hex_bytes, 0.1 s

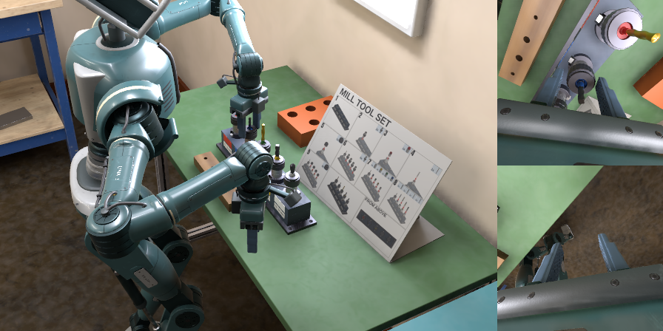R 10 984 1016, 0 100 0, -9 0 -100, 54. L 1 1054 1531, 0 100 1, 66 -1 75, 51. Base. Camera 2014, 0 61 79, 100 0 0

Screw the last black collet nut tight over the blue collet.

8008008008008008008188008008007F97F956D7C6800800800
